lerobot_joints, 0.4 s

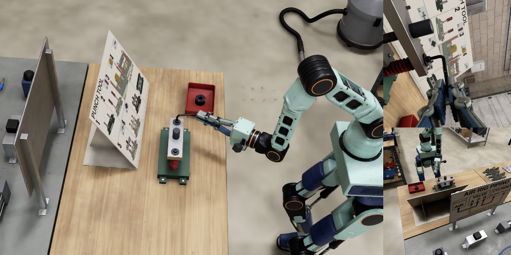R joints -12 44 -1 135 39 -88 89, 588 -68 1052, 89 -46 -1, 2 1 100, 6. Torso joints 397. Base. Camera 739 1086 2410, -6 -63 -77, -100 0 8
{"j1.pos": -12.4, "j2.pos": 44.2, "j3.pos": -1.3, "j4.pos": 134.9, "j5.pos": 38.8, "j6.pos": -87.9, "j7.pos": 89.2, "grip.pos": 4, "t1.pos": 396.7, "forward.pos": 0.0, "left.pos": 0.0, "turn_left.pos": 0.0}

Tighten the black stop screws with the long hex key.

{"j1.pos": -15.2, "j2.pos": 45.1, "j3.pos": 2.3, "j4.pos": 130.0, "j5.pos": 51.3, "j6.pos": -87.4, "j7.pos": 84.3, "grip.pos": 0, "t1.pos": 396.7, "forward.pos": 0.0, "left.pos": 0.0, "turn_left.pos": 0.0}
